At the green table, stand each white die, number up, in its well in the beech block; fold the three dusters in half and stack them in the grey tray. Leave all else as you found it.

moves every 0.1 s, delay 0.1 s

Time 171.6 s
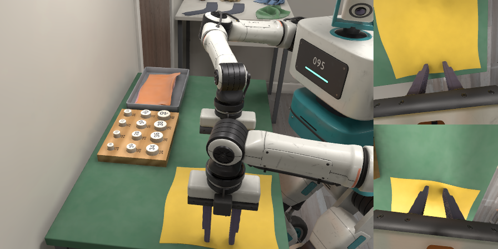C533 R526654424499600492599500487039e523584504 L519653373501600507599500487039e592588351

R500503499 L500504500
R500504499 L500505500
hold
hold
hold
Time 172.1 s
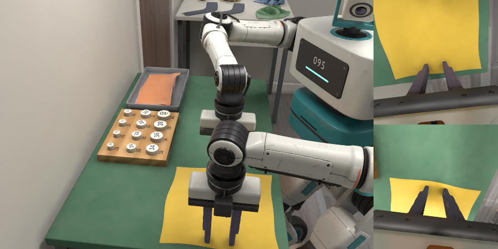C533 R526654424499600492599500487039e523584504 L519654373501600507599500487039e592588351

R500504499500500500500
hold
hold
R500503499500500500492 L500505500501500500492
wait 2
R499503500500500500492
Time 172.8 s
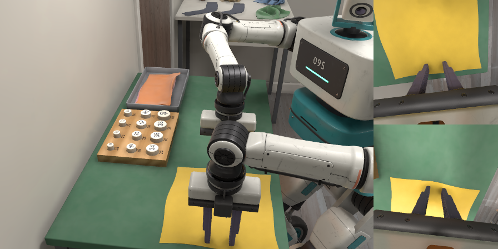C533 R526654424499600492599500487032e523584504 L519654373501600507599500487039e592589351

hold
R499503500500500500492 L499505500500500500492
hold
R499503500500500500493 L500505500500500500492
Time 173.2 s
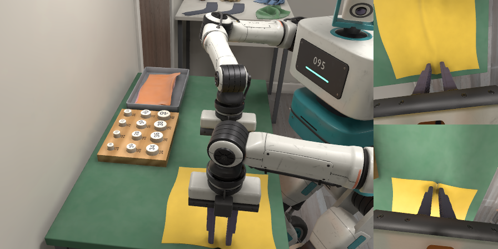C533 R526654424499600492599500487017e523584504 L519654373501600507599500487024e592589351

hold
R499504500500500500496 L500505500501500499493
hold
R500503501501500500497 L501506500500500500496
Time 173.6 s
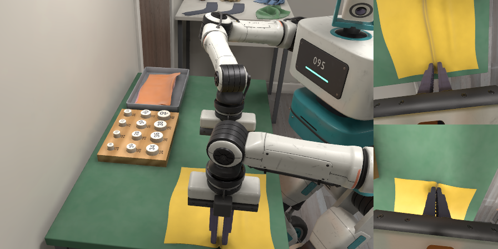C533 R526654423499600491599500487003e523584504 L519654373501600508599500487011e591589351

hold
L501505499500500499497
hold
hold
